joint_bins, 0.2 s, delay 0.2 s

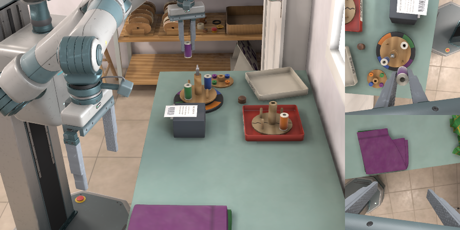R joints 130 -11 99 88 51 91 105, 515 -506 366, 0 0 -100, 0 -100 0, 128. L joints 128 79 -104 131 -69 103 -6, 386 409 216, 0 0 -100, -86 -51 0, 27. Torso joints 569. Base. Camera 1014 -1248 1031, -33 78 -53, 93 36 -5

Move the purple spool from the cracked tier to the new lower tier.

128 128 128 128 128 128 128 255 113 132 122 134 111 115 128 0 128 128 128 128
